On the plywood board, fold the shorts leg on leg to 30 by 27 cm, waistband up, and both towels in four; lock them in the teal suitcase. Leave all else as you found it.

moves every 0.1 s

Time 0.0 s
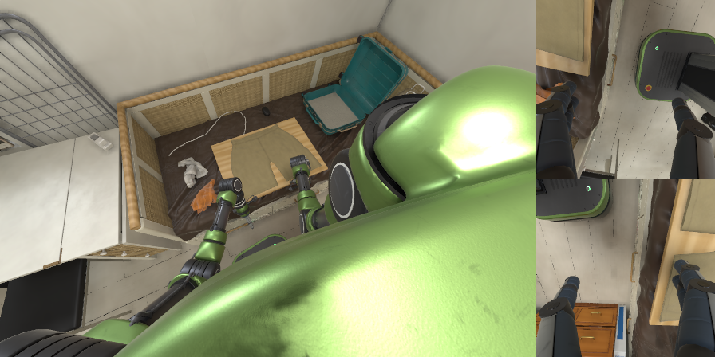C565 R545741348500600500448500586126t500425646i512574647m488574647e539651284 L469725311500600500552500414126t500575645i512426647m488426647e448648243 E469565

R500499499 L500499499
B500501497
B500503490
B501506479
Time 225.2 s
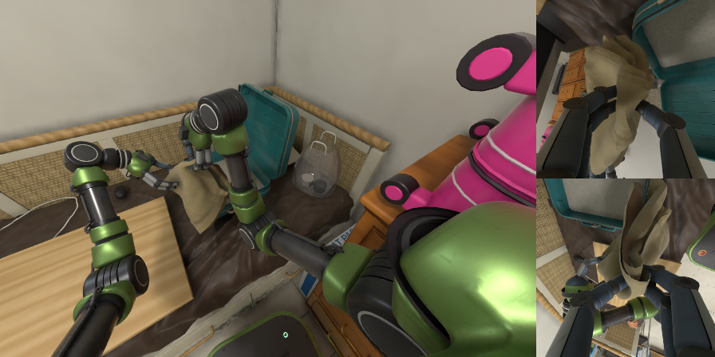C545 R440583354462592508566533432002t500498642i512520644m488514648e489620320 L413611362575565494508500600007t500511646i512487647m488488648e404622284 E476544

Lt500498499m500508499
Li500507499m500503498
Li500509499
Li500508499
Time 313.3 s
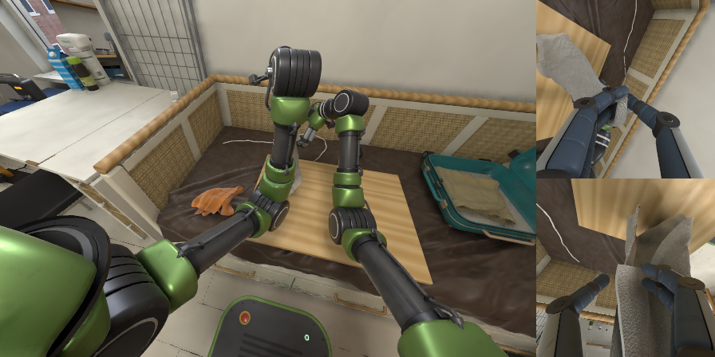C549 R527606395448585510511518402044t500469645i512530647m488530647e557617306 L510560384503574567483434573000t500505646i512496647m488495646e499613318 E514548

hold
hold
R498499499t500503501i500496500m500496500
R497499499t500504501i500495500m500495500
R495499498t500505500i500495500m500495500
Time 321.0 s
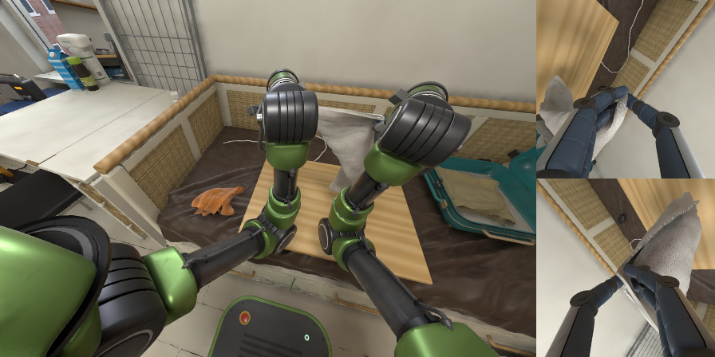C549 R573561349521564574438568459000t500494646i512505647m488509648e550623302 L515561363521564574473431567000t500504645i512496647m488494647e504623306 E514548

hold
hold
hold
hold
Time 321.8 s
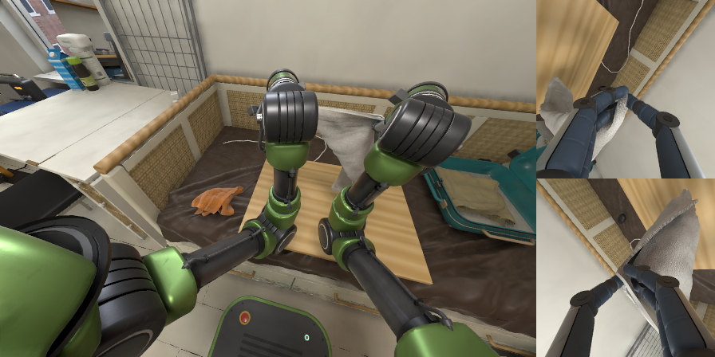C549 R573561349521564574438568459000t500494646i512505647m488509648e550623302 L515561363521564574473431567000t500504645i512496647m488494647e504623306 E514548

hold
hold
hold
hold
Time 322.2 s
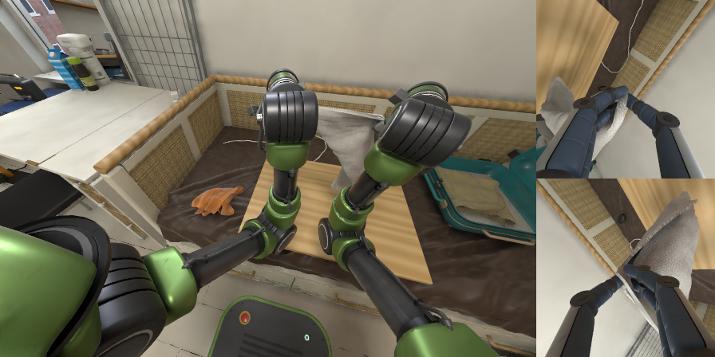C549 R573561349521564574438568459000t500494646i512505647m488509648e550623302 L515561363521564574473431567000t500504645i512496647m488494647e504623306 E514548

hold
hold
hold
hold
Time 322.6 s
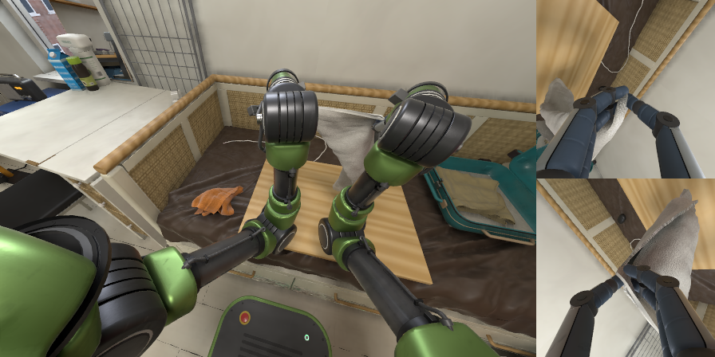C549 R573561349521564574438568459000t500494646i512505647m488509648e550623302 L515561363521564574473431567000t500504645i512496647m488494647e504623306 E514548

hold
hold
hold
hold
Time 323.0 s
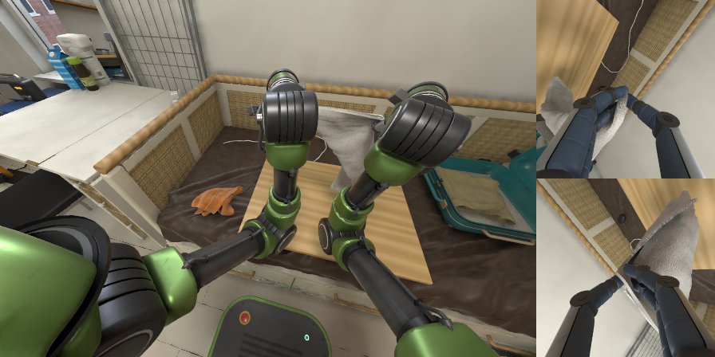C549 R573561349521564574438568459000t500494646i512505647m488509648e550623302 L515561363521564574473431567000t500504645i512496647m488494647e504623306 E514548

hold
hold
hold
hold
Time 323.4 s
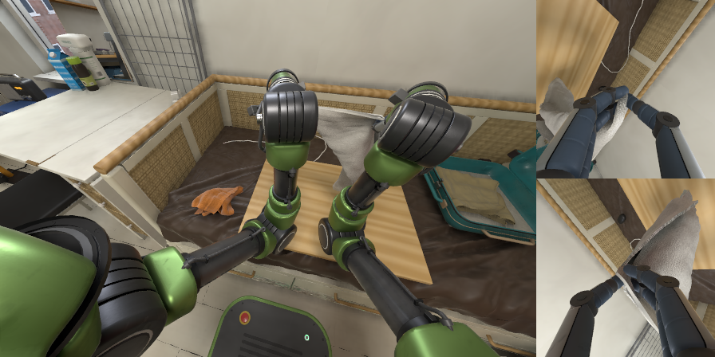C549 R573561349521564574438568459000t500494646i512505647m488509648e550623302 L515561363521564574473431567000t500504645i512496647m488494647e504623306 E514548

hold
hold
hold
hold
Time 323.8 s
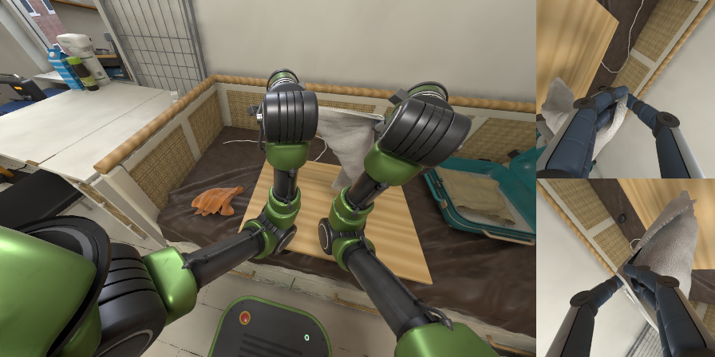C549 R573561349521564574438568459000t500494646i512505647m488509648e550623302 L515561363521564574473431567000t500504645i512496647m488494647e504623306 E514548

hold
hold
hold
hold
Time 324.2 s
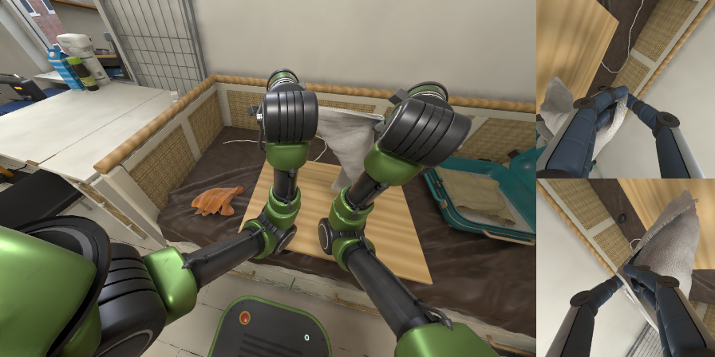C549 R573561349521564574438568459000t500494646i512505647m488509648e550623302 L515561363521564574473431567000t500504645i512496647m488494647e504623306 E514548

hold
hold
hold
hold
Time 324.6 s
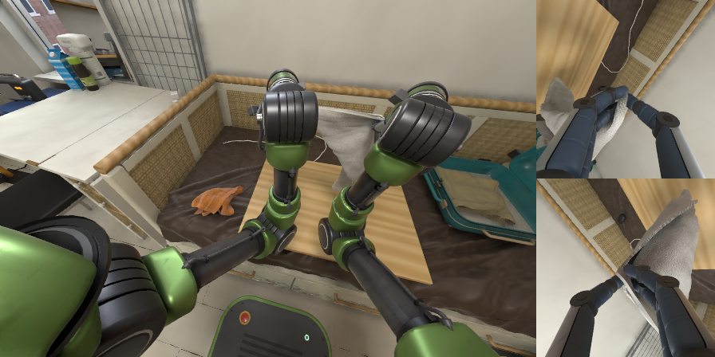C549 R573561349521564574438568459000t500494646i512505647m488509648e550623302 L515561363521564574473431567000t500504645i512496647m488494647e504623306 E514548

hold
hold
hold
Rt500525485i500481490m500476488
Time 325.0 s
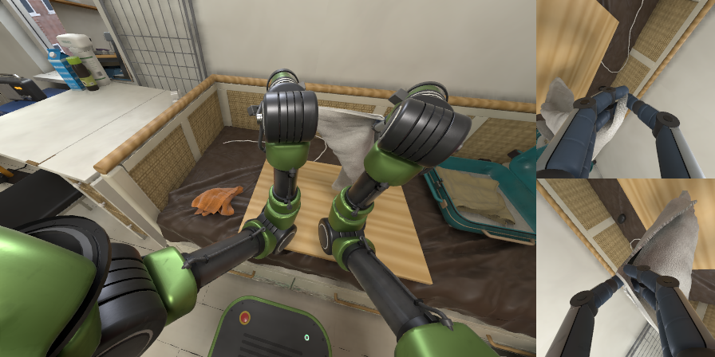C549 R573561349521564574438568459000t500494646i512505647m488509648e550623302 L515561363521564574473431567000t500504645i512496647m488494647e504623306 E514548

Rt500520489i500485493m500481491
Rt500517492i500488495m500483493
Rt500514493i500490495m500485493
Rt500513494i500491496m500485494
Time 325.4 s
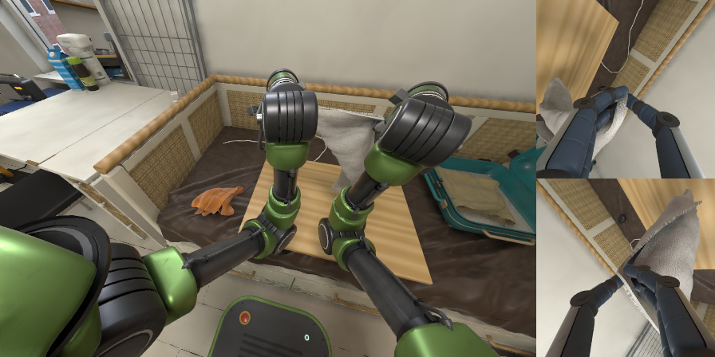C549 R573561349521564574438568460000t500494646i512506647m488511649e550623302 L514561363521564574472431567000t500504645i512495647m488494647e504623306 E514548

Rt500511495i500492497m500485494
Rt500510496i500492497m500486495
Rt500509496i500493497
hold
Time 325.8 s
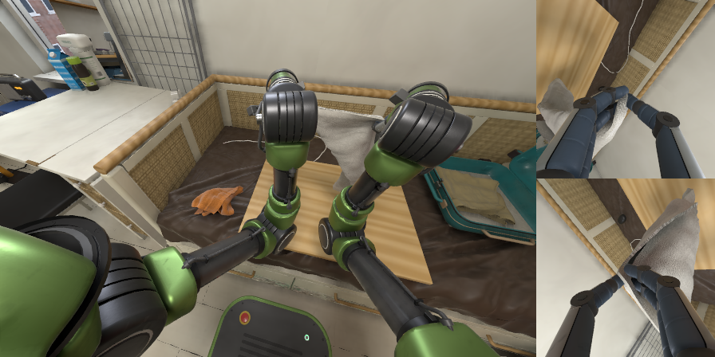C549 R574561349521564574438568460000t500494646i512506647m488512650e550623302 L514561363521564574472431567000t500504645i512495647m488494647e504623306 E514548

Ri500494498m500487495
Rt500508497
hold
hold
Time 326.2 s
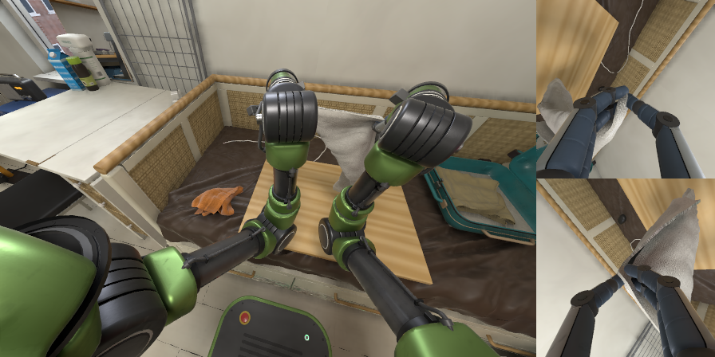C549 R574561349521564574438568460000t500494646i512506647m488512650e550623302 L514561363521564574472431567000t500504645i512495647m488494647e504623306 E514548

hold
hold
hold
hold
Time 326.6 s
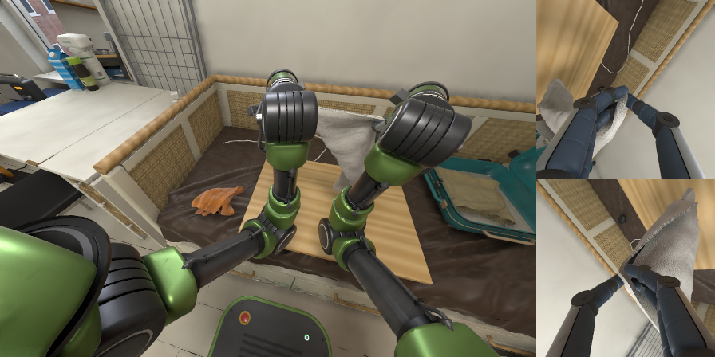C549 R574561349521564574438568460000t500494646i512507647m488512650e550623302 L514561363521564574472431567000t500504645i512495647m488494647e504623306 E514548

hold
hold
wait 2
R500504503500499500500t500514493i500489495m500482492 L496498502
R497508507499498501500t500523487i500482491m500474488 L496497503500499501500
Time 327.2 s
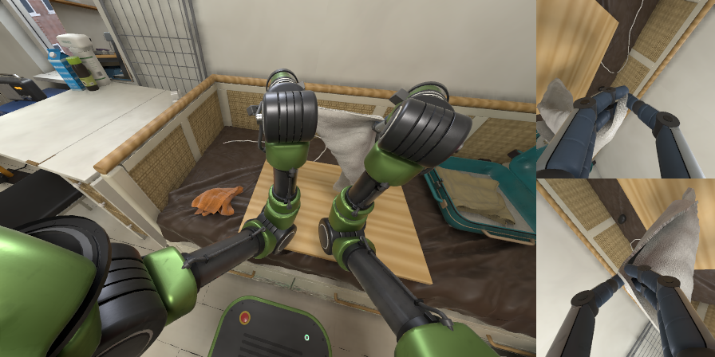C549 R574561349521564574438568460000t500494646i512507647m488512650e551623302 L514561363521564574472431567000t500504645i512495647m488494647e504623306 E514548

R495513511498497502500t500529481i500476487m500469484 L495496505500498501500
R493515514498496503500m500469484 L495495506
R491517515498495504500t500529481 L494494507500498501500
R489519517498494504500m500471484 L494494508
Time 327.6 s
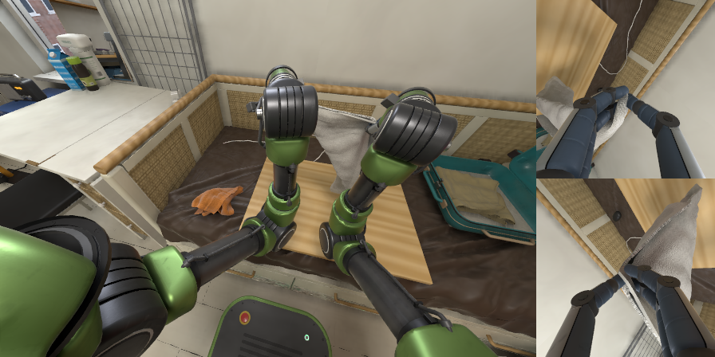C549 R571566353516566574438565456000t500495646i512507647m488510649e551626300 L513559365519564574472431567000t500504645i512496647m488495647e504621307 E514548

R487519518497493505500 L494493508499498502500
R486520520497493505500 L495493508
R484521521497493506500 L495493509499498502500
R483521521497492506500 L495493509500498502500
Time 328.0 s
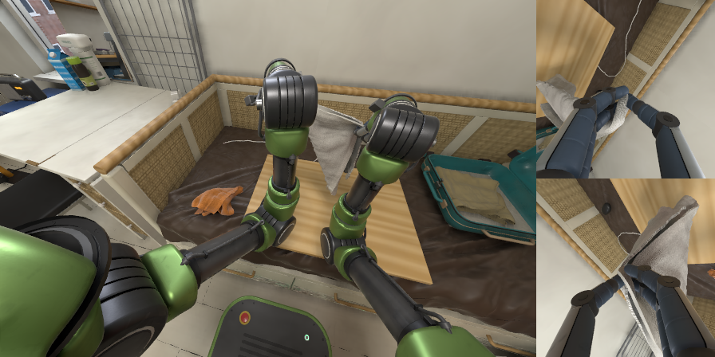C549 R568571358509568573438561450000t500495646i512507647m488510649e552629297 L512558367517565574472431567000t500504645i512496647m488495647e503619310 E514548

R481521522497492506500 L495492510500498502500
R480520522497492506500 L495491510500499502500
R478518522497492506500 L495491510499499502500
R477517522496491506500 L495492510499499502500
